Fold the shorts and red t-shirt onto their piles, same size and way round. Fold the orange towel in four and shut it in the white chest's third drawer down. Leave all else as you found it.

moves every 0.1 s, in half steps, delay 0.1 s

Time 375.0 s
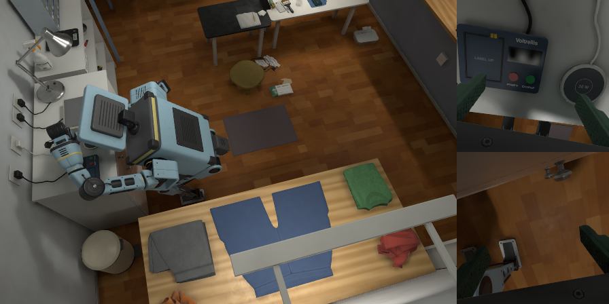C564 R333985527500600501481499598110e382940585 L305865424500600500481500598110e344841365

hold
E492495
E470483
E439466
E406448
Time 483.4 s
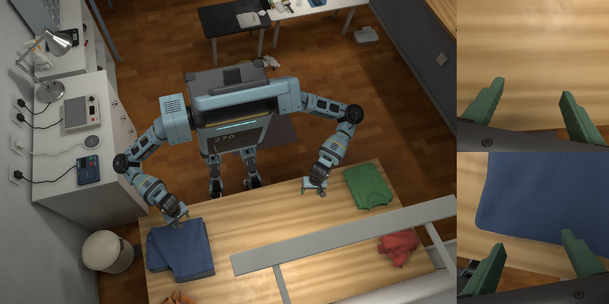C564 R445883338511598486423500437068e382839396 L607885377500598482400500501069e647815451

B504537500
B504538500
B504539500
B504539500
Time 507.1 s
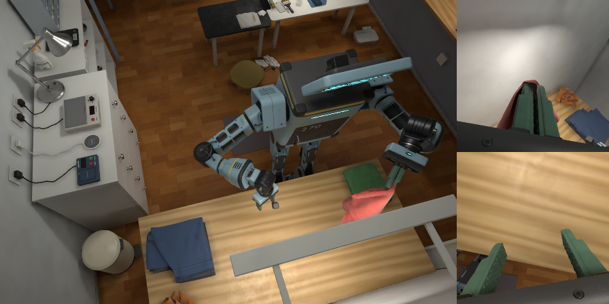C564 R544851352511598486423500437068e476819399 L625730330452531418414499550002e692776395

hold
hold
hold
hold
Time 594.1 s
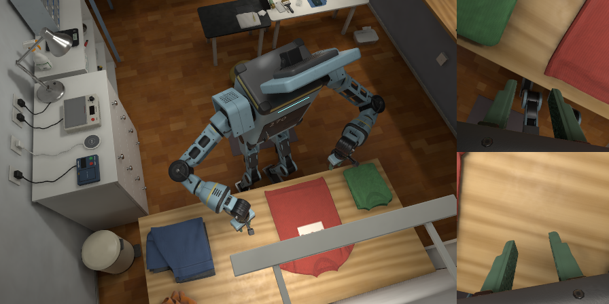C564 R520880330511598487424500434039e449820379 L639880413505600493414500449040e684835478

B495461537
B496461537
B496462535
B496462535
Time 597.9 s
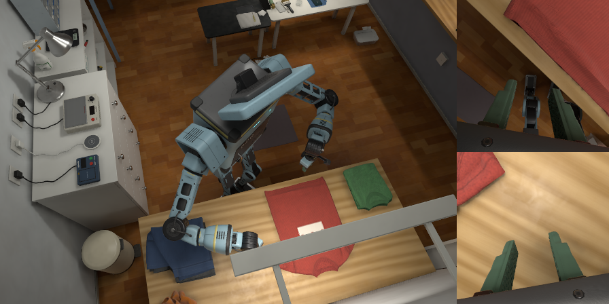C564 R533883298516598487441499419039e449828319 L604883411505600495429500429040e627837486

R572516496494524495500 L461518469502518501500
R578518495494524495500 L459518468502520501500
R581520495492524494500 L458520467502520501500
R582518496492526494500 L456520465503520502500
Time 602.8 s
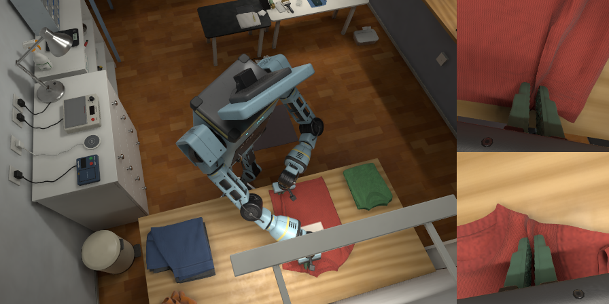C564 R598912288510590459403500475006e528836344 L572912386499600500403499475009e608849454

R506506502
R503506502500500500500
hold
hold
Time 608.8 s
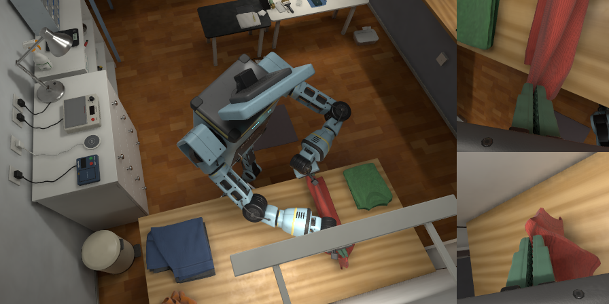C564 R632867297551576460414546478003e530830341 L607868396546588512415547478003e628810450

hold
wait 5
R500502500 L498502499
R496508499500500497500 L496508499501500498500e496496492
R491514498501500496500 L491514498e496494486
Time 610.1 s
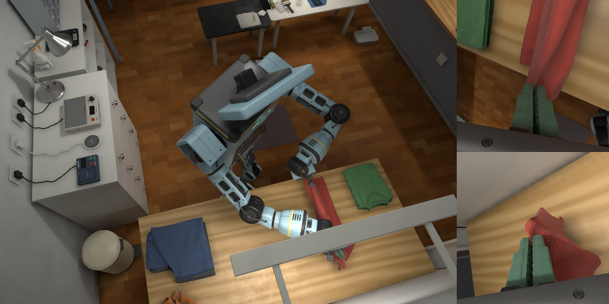C564 R630871296554575461416549478003e527834341 L604872395548587512416550478003e627809446

R482526494502498494500 L481526495501500496500e482484468
R479530494504498495500 L479528494501500496500e480488467
R478528493504500495500 L478528493501500496500e478500470
R477532494504500495500 L475530496502500497500
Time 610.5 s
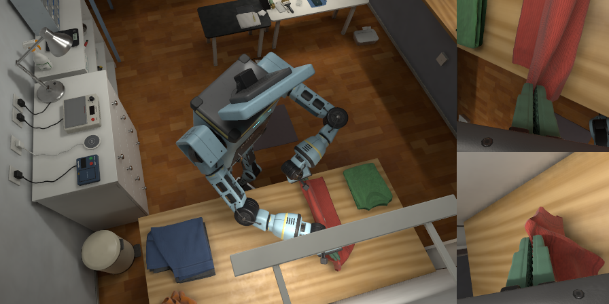C564 R625877295557574464418553479003e522838339 L600878394551585513418553479003e623806440

R477528494502498497500 L474530495501500496500
R472532493502498497500e469516488 L472530493
R472530493502498497500e467518490 L471530492500500497500
R469530491502498497500e468518492 L471530492501500496500
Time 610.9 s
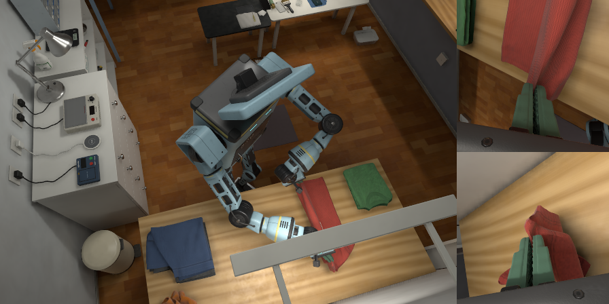C564 R620884293559573466419555479003e516843338 L594885392553584514419555479003e618811434

R471532492502498497500 L471532492
R472530491502500497500 L471530492501502496500
R469532491504500498500 L469530494
R468530492504498498500 L468528492501500498500
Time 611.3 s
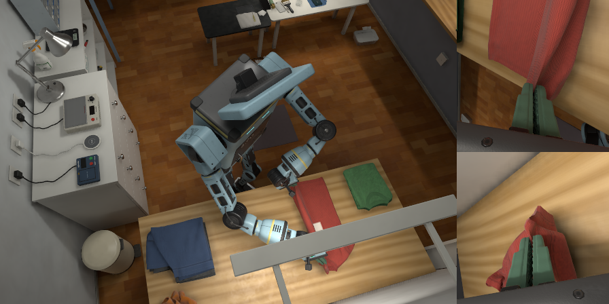C564 R613890292561573468421557480003e509847337 L587892391556582514421557480003e612816430

R469528491 L468528492
R471530492501498498500 L468528492501500498500
R471528492502498497500 L471528492
R469528491504498498500 L471526492498500499500
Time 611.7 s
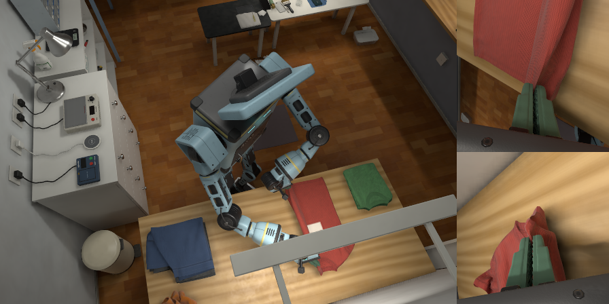C564 R607897290562573470422559480003e503850336 L581898389556581515421558480003e605822426

R472524493 L472524493498500499500
R474524495 L472524493
R474524495 L475524493
R477522494 L475522493
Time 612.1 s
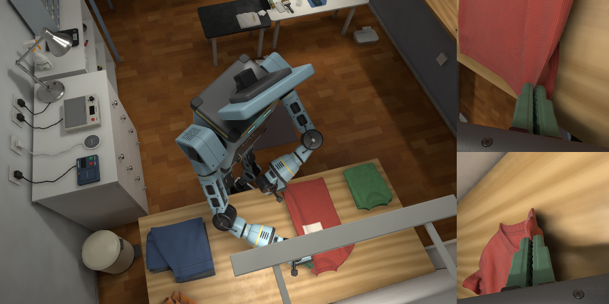C564 R601902288563573472422559480003e497852336 L575903387557581515422559480003e599826424

R478522493 L477520494
R481518492 L479518494
R481516495 L482516496
R484514498 L485512496
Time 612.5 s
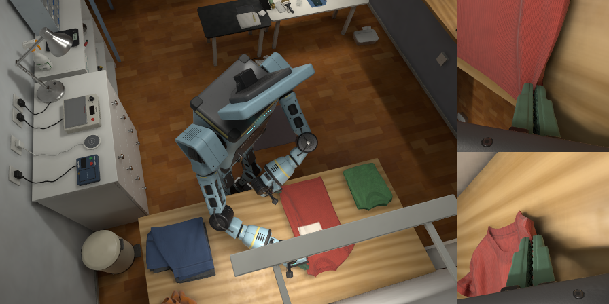C564 R596906287562573472422559480003e494853336 L570907386557581515422559480003e593830422

R491508498 L491508498
hold
hold
hold
hold
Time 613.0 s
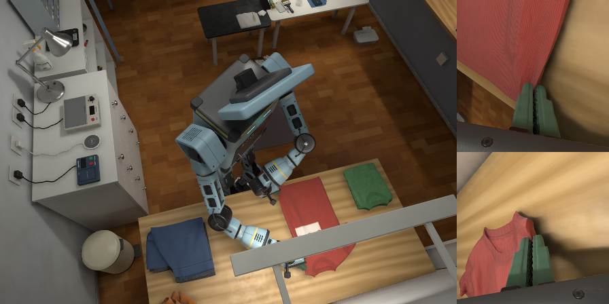C564 R594908287563573472422559480003e492854336 L568909386557581515421559480003e591831422

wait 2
R498498499500500500513 L498498499501500498513
R497496498 L496496499
L496498499500500500500
hold
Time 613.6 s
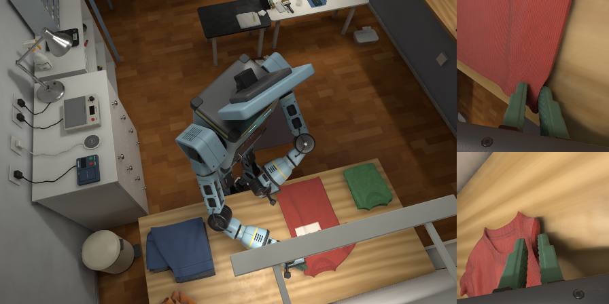C564 R594907287563573472422559480016e492854336 L568908386557581515422559480016e591831421

hold
hold
R482498496500500503500 L487498497498500506500
R465498493499498507503 L472496493496500515503
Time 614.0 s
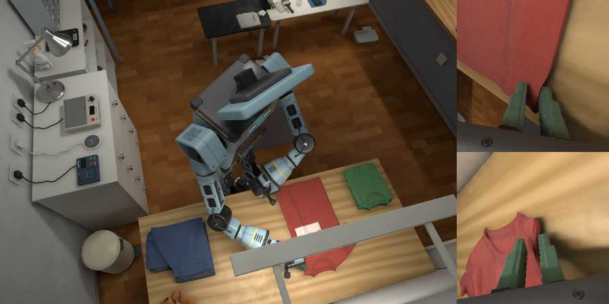C564 R594907287562573472422559480016e492854336 L567908386557581515421559480016e591831421

R459494491499498512500 L465492493495500519500
R461490492497500513500 L468488492494500521500
R465480490495500516500 L472482493493500525500
R467472490495500519503 L478474495493500528504
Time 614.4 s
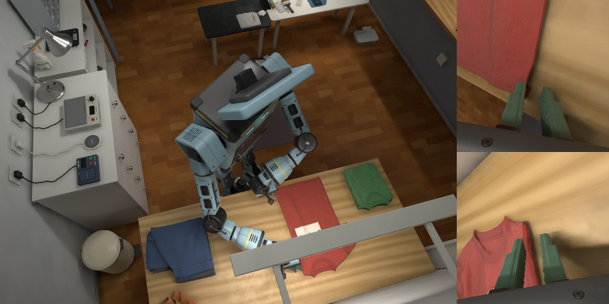C564 R585905285556578471417552479019e486853334 L560906384544589511414546478019e593831422

R479466494495500522500e497478478 L484466495493500528500
R486464499493500525506 L491462495493500525505
R489464504491500528500 L500462497494500523500
R491460508489500527505 L508460499495500522505
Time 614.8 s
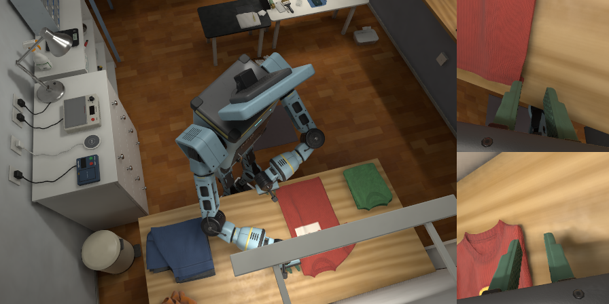C564 R580898284542584467410536476028e485849329 L557899383526596506407527476028e601829426

R494460513489500527500 L514460501495500522500
R492462517491502528504 L520460500494500521504
R492462519490502525500 L524460499495500519500
R495464519491500524503 L527462501496500518503
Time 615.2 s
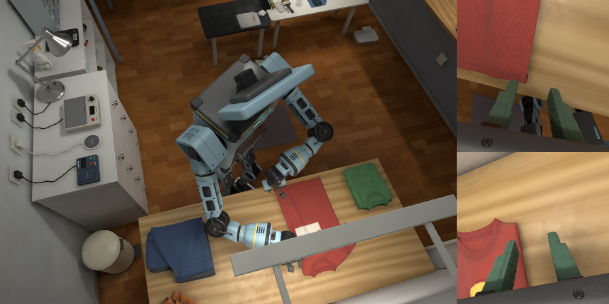C564 R579889286524588460404515475037e490845327 L561890383510599502404511475037e610826433

R496468518492500519500 L527466501496500515500
R498474516495500516500 L526474500497500510500
R497486510497500510500 L516484500499500507500
hold
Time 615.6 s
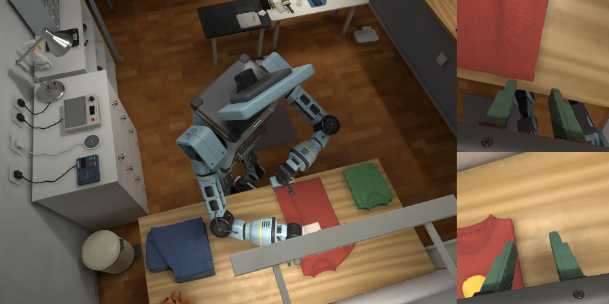C564 R578883290513589455403501475040e495843327 L566883383501600500403500475040e618823440

hold
hold
hold
B502503500
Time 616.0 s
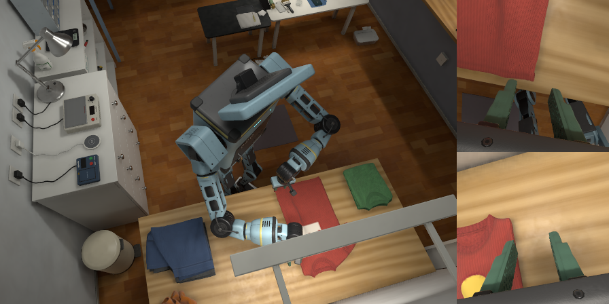C564 R578883290512589455403500475040e496842327 L567883383500600500403500475040e618823440

B507508501
B512514501
B516520502
B519524502
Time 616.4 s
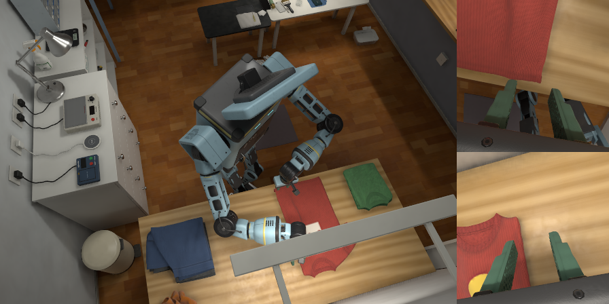C564 R583883291512589455403501474040e500842327 L572883384500600500403500475040e622823441

B523528503
B526532503
B528534503
B529536503
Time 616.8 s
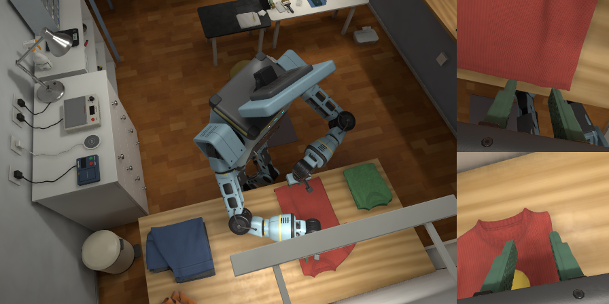C564 R600883295513589455404500474040e516842330 L588883387500600500403500474040e637823445

B530536503
B529536503
B529535503
B527533503
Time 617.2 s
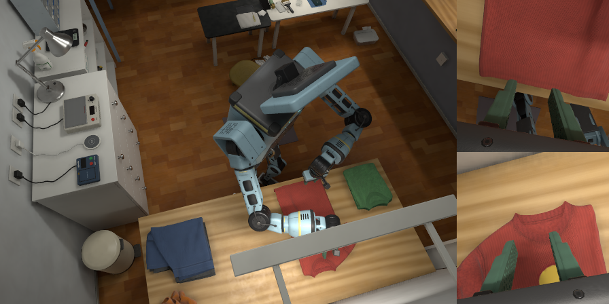C564 R622883299513589455404500473040e536842334 L609883392500600500404500473040e657823450

B524530503
B521526503
B517521502
B513516501
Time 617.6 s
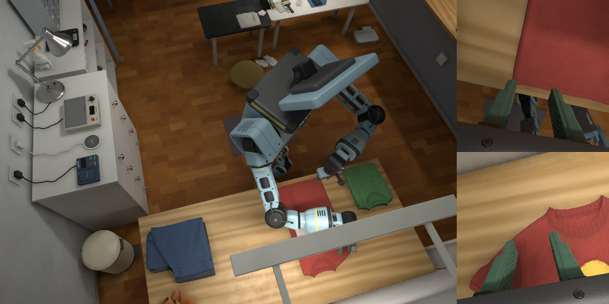C564 R639883303513589455404500472040e554842337 L625883396500600500404500472040e673823454

B509511501
B505505501
hold
hold
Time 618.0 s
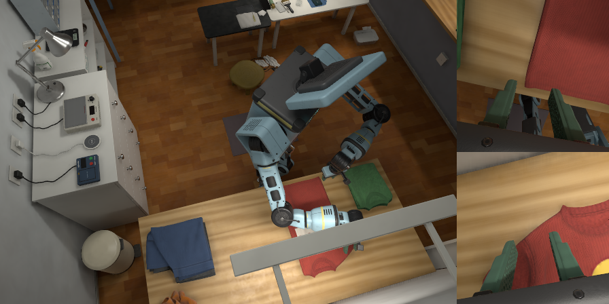C564 R645883305513589456404500472040e561842338 L630883397500600500404500472040e680823456

hold
hold
hold
hold
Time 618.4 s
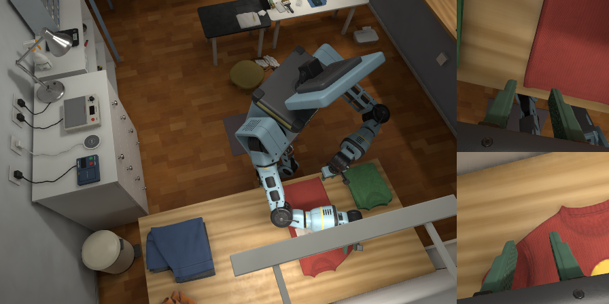C564 R644883304513589456404500472040e561842338 L630883397500600500404500472040e680823456

R500500500
hold
hold
R490518502 L479518500
R482536503500502500500 L457536501500502500500
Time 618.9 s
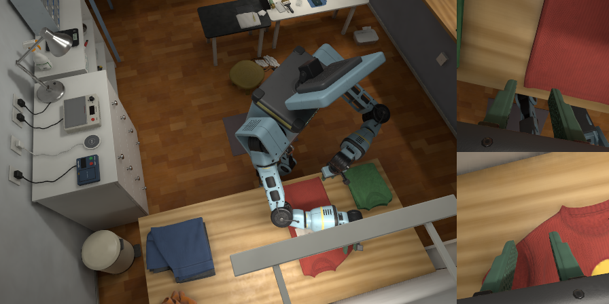C564 R644883304513589456404500472040e561842338 L630883397500600500404500472040e680823456

R472550505500504500500 L441550502500504500500
R472550505498504499500 L436552501
R474550507499504502500 L439550501500502500500
R479542506 L449542502500502500500
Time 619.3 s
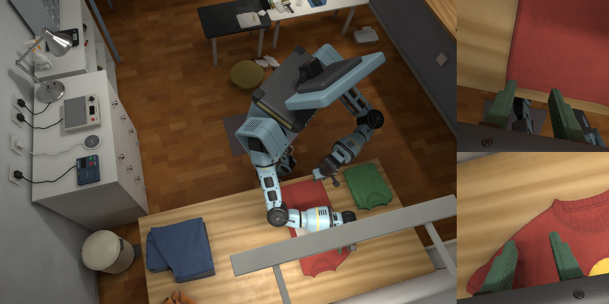C564 R639892305513588455404500474040e556846340 L619892397500600500404500474040e673829451

R489524504500502500500 L470524501
hold
R500500500
hold
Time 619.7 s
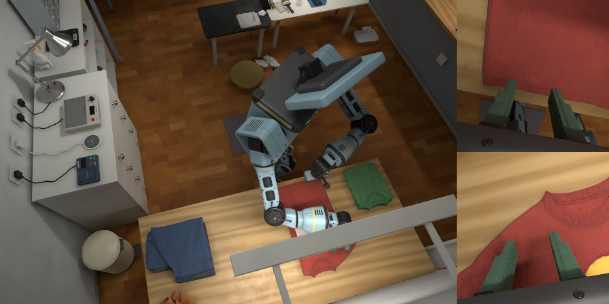C564 R636898306512588455403500475040e554849341 L612898397500600500403500474040e668833449

R500502500 L500502500
R501510496 L499510502
R502518491 L499518502498502499503
R502526491 L499526502
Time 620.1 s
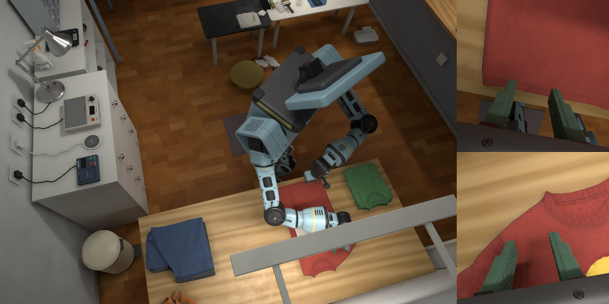C564 R636899306512588455403500475040e554849341 L612899397500600500403500475040e668834449

R502530488500500500503 L497530500
R500534487 L497534500
R502532488 L497532500
R503528490 L499528502e493506499
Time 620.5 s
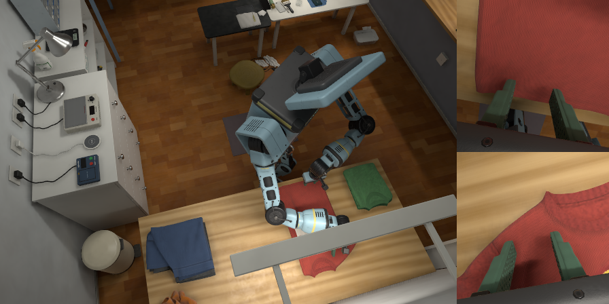C564 R637905303511588455403500475043e555850343 L611905397500600500403500475043e666837450

R502522491 L499522502
R500512494 L500512500
L499506502
R500500500
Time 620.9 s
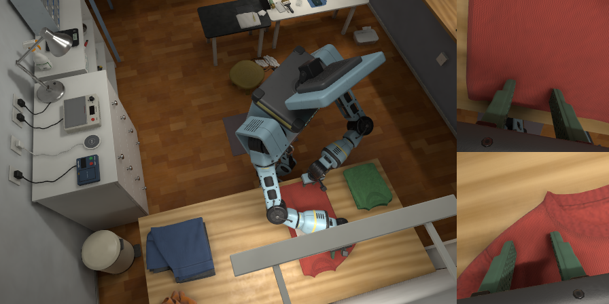C564 R637910302511588455403500475043e556850344 L611910398500600500403500475043e665838450

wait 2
R501502498 L500502500
R500504497 L500506500
R501506496 L500508500
R503506497 L500506500
